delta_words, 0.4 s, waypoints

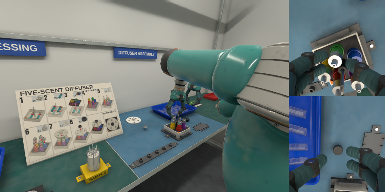R 339 304 921, -1 100 0, 72 1 -69, 29, tips 0 -24 146, 12 22 147, -12 22 147. L 195 333 771, -7 100 -2, 97 7 21, 27, tips 0 22 145, 12 -22 146, -12 -24 146. Base. Camera 436, 1 28 96, 100 -5 0

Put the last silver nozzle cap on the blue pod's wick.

R right 0 open 1t500500500i500500500 L left 19 up 29 near 1 cw 3 open 2t500502500i500499500m500501500 B500500500
